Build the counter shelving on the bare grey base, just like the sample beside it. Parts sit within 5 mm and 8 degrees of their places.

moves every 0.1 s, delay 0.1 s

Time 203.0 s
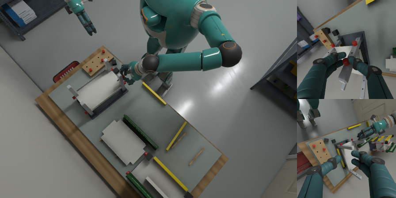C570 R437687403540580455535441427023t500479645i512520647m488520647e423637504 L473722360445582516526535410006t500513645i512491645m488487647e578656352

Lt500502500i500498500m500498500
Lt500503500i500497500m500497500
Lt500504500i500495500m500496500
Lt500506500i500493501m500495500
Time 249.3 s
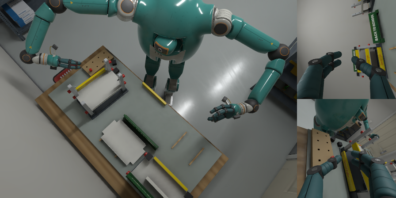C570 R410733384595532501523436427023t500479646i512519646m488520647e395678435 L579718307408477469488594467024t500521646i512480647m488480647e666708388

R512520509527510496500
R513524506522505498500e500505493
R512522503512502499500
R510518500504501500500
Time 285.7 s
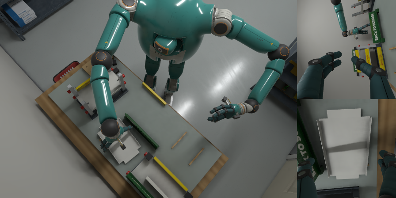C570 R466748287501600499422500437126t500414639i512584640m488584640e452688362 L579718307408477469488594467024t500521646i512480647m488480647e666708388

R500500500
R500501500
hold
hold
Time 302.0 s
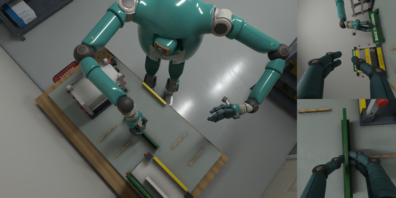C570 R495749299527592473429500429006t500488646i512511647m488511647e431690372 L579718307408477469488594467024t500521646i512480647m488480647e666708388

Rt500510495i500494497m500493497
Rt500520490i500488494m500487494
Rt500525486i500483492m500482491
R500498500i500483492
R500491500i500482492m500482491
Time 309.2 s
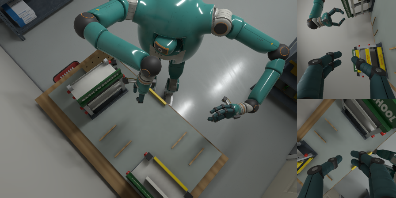C570 R497704327480598495501505600020t500481645i512518646m488518646e450651373 L579718307408477469488594467024t500521646i512480647m488480647e666708388

R543534487499523492500
R542535487499523492500
R541536488499522492500
R538535489499521493500
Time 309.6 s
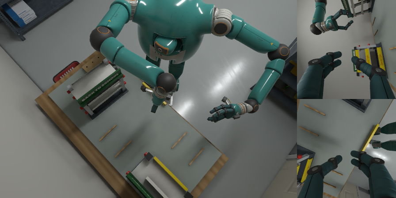C570 R516720322491600500536504593020t500481645i512518646m488518646e463660365 L579718307408477469488594467024t500521646i512480647m488480647e666708388

R534531489499519494500
R528525491499514495500
R521518494499508497500
R511509497499504498500
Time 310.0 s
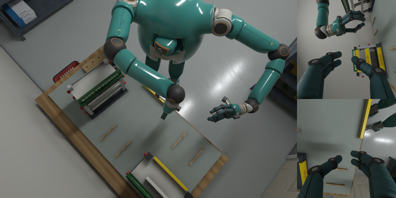C570 R530732318499600500558500582020t500481645i512518646m488518646e472668362 L579718307408477469488594467024t500521646i512480647m488480647e666708388

hold
hold
hold
B499500499
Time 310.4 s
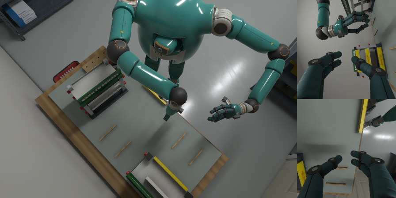C570 R532733317500600500560500580020t500481645i512518646m488518646e472668361 L579718307408477469488594467024t500521646i512480647m488480647e666708388

B491497494
B478493486
B463489477
B453485470
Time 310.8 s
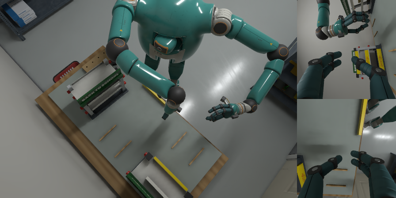C570 R528734322500600500562500579020t500481645i512518646m488518646e468668373 L575719311407477472487594468024t500521646i512480647m488480647e663708392

B449484467
B451485468
B460488474
B474492483
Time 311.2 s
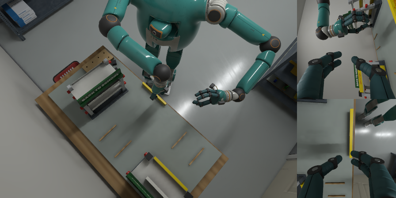C570 R514733347500600499569500572020t500481645i512518646m488518646e460668401 L560718332405477481484594469024t500521646i512480647m488480647e655708402

B489497493
hold
hold
hold
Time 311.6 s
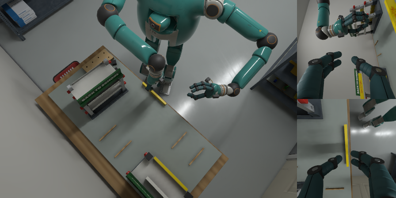C570 R512733352500600500571500571020t500481645i512518646m488518646e459668405 L557718336404477483483594469024t500521646i512480647m488480647e655708403

hold
hold
hold
hold
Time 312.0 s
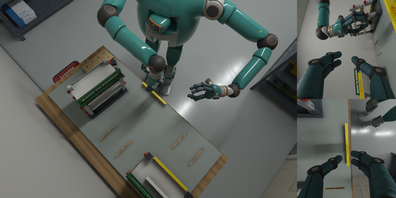C570 R512733352500600500570500571020t500481645i512518646m488518646e459668405 L557718336404477483483594469024t500521646i512480647m488480647e655708403

hold
hold
R501507501
R502515502
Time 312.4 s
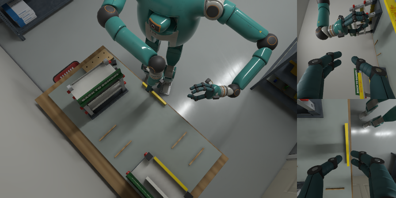C570 R512734352500600500570500571020t500481645i512518646m488518646e459668405 L557718336404477483483594469024t500521646i512480647m488480647e655708403

R501525502
R500530501
R500528500
R500519500
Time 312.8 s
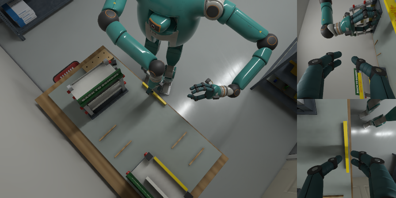C570 R513746353500600500570500571020t500481645i512518646m488518646e459674403 L557718336404477483483594469024t500521646i512480647m488480647e655708403

R500510500
hold
hold
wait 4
R500504500
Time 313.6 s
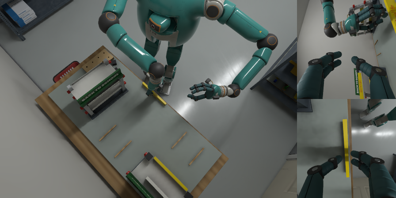C570 R513748353500600500570500571020t500481645i512518646m488518646e459675403 L557718336404477483483594469024t500521646i512480647m488480647e655708403

R500509500
R500513500
R500514500
R500514500
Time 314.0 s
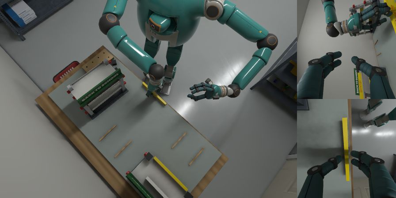C570 R513753353500600500570500571020t500481645i512518646m488518646e459678403 L557718336404477483483594469024t500521646i512480647m488480647e655708403

R500512500
R500509500
R500506500
hold
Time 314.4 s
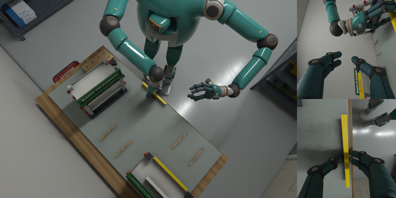C570 R513757353500600500571500571020t500481645i512518646m488518646e459681402 L557718336404477483483594469024t500521646i512480647m488480647e655708403

R500501500
hold
R500500500501500500500
hold
hold
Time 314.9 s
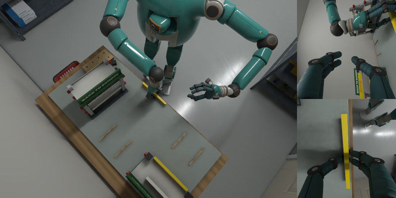C570 R513758353500600500571500571020t500481645i512518646m488518646e460681402 L557718336404477483483594469024t500521646i512480647m488480647e655708403

Rt500503500i500497500m500496500
Rt500504500i500496500
Rt500504500m500496500
Rt500504500i500496500m500495500
Rt500504500i500496500
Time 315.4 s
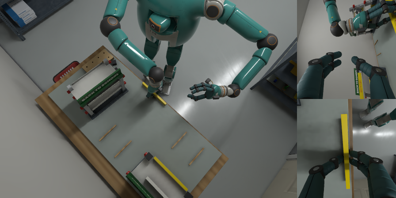C570 R513758353500600500571500571013t500485645i512515646m488514646e460681402 L557718336404477483483594469024t500521646i512480647m488480647e655708403

Rt500504500i500496500m500495500
Rt500499500i500496500m500499500
Rt500503499i500498499m500498499
Rt500508497i500496498m500495498
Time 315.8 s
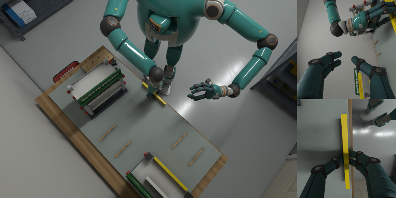C570 R513757353500600500571500571009t500486646i512511647m488512647e460681402 L557718336404477483483594469024t500521646i512480647m488480647e655708403

R500498500t500513494i500493496m500491496
R500491500t500513494i500492496
R500483500i500491497m500490496
R497471500500504500500
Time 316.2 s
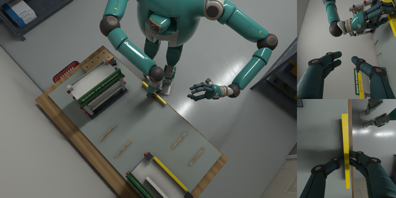C570 R513754353500600500570500571006t500488645i512512646m488511646e459679402 L557718336404477483483594469024t500521646i512480647m488480647e655708403

R493460502500508500500
R488450504500514500500
R484446506500519500500
R480444507500522500500
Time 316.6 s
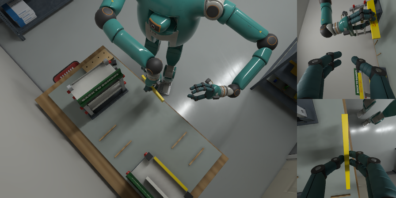C570 R508734354500600500583500556006t500488645i512512646m488511646e454667406 L557718336404477483483594469024t500521646i512480647m488480647e655708403

R477445507500522500500
R475447507501522500500
R472448508501521500500
R469450508501521500500
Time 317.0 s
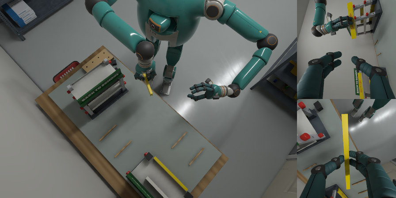C570 R497710358501600500597499526006t500488645i512512646m488511646e447654414 L557718336404477483483594469024t500521646i512480647m488480647e655708403

R465452508500522500500
R461457507500522500500
R456461506500521500500
R452467506501521500500
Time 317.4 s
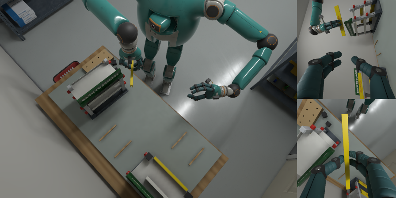C570 R480691361501600500600499493006t500488645i512512646m488511646e439646423 L557718336404477483483594469024t500521646i512480647m488480647e655708403

R448472506501522500500
R445479505500522501500
R443490504500521501500e481497517
R443504502500521500500e479502516
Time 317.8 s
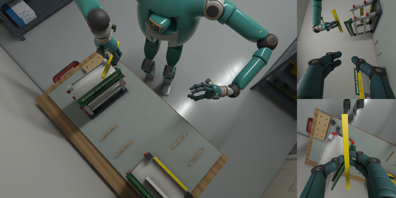C570 R457682363501600500592499461006t500488645i512512646m488511646e430643431 L557718336404477483483594469024t500521646i512480647m488480647e655708403

R445517501500522500500
R450530500501522500500
R457536499500521501500
R467540498500517501500
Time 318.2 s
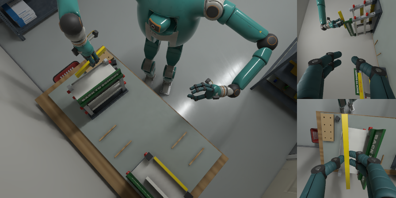C570 R435693363501600500575499434006t500488645i512512646m488511646e420648436 L557718336404477483483594469024t500521646i512480647m488480647e655708403

R477538499500512500500
R487530499500506500500
R494521499
R499511500
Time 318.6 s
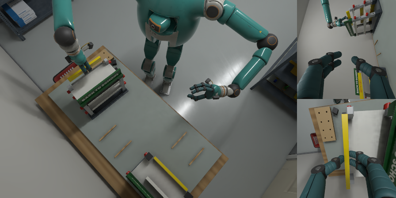C570 R428706363501600500567499426006t500488645i512512646m488511646e416654437 L557718336404477483483594469024t500521646i512480647m488480647e655708403

R500504500t500511496i500490496
hold
hold
hold
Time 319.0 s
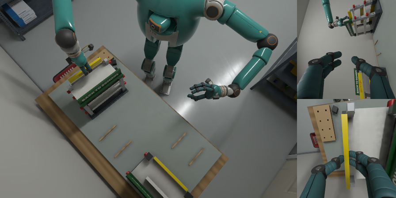C570 R428708363501600500567499426006t500488645i512511646m488511646e416654437 L557718336404477483483594469024t500521646i512480647m488480647e655708403

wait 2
R500501500
R500502500499501499500
R500504501498501499500
R500504501498500499500
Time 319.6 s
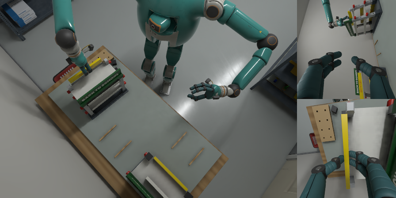C570 R428708363502600498566497425006t500488645i512511646m488511646e415655438 L557718336404477483483594469024t500521646i512480647m488480647e655708403

R500504500499500498500
R500504500499500498500
R500505500499500499500
R500505500
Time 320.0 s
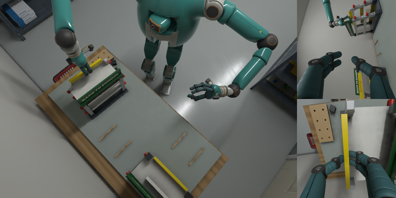C570 R428710363504600496566495425006t500488645i512511646m488511646e414655439 L557718336404477483483594469024t500521646i512480647m488480647e655708403

R500505500
R500505500
R500506500
R500506500
